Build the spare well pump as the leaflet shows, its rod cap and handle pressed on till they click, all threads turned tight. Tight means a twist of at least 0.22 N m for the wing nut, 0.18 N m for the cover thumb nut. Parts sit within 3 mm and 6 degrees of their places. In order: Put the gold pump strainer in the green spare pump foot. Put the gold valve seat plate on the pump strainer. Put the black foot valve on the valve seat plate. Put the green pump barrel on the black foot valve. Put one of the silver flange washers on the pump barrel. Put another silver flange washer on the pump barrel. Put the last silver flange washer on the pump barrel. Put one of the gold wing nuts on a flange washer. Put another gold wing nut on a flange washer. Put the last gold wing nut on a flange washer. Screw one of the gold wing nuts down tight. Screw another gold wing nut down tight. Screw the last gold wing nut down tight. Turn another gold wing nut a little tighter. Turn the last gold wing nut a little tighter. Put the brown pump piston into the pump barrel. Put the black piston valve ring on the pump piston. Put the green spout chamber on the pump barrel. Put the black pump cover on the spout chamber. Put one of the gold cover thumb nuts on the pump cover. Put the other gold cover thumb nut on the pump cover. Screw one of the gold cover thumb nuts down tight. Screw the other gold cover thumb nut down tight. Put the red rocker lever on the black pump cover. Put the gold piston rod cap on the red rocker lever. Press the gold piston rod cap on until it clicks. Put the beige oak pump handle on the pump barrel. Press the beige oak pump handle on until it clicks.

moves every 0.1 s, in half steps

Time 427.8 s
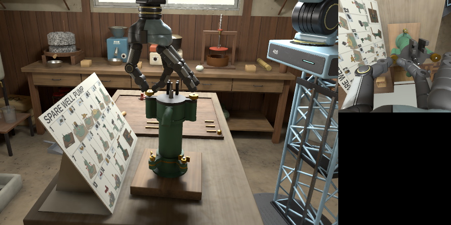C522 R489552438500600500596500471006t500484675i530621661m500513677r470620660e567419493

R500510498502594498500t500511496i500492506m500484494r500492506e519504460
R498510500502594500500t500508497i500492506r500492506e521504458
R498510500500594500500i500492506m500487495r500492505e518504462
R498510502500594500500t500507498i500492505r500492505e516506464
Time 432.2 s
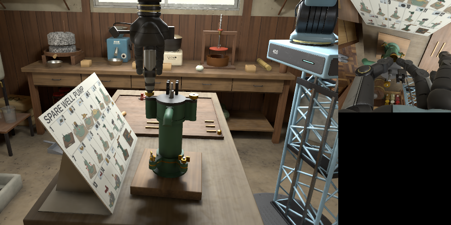C522 R489551438500600500485500599007t500484675i530619662m500514678r470616664e594435446

R500500500498412500500m500501500r500510492e486476531
R500500500500412500500
R498500500500408500500i500501499
R500500500500408498500
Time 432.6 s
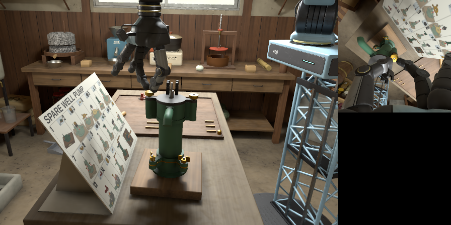C522 R489551438500600500425500566008t500483675i530624657m500515678r470624658e590429453

R498498502500408498500r500501499e480482534
R500500500498408500500
R500500498498408500500
R500498500500408500500e482484530
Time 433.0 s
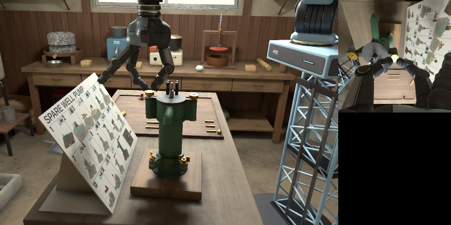C522 R489551438500600500400500502008t500483675i530625657m500515678r470625657e586425461

R500500500500408500500
R502500498500408498500
R502500500500408498500
R500500500498408500500e482490532
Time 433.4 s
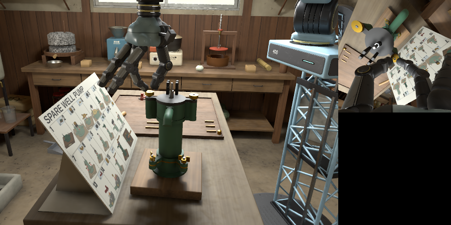C522 R489551438500600500418500443008t500483675i530625657m500515678r470625657e582422469

R500500500498408500500
R500500500500410500500
R500500502500410500500
R502500502500408498500
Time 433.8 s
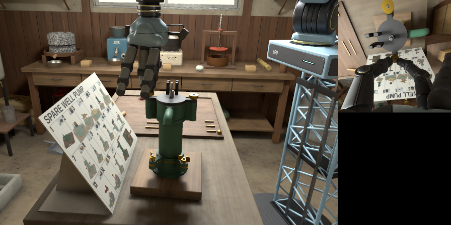C522 R489551438500600500482500402008t500483675i530625657m500515678r470625657e578420476

R502498500500408498500e483494528
R500498500500408500500
R502500500500408500500
R502500502498408500500
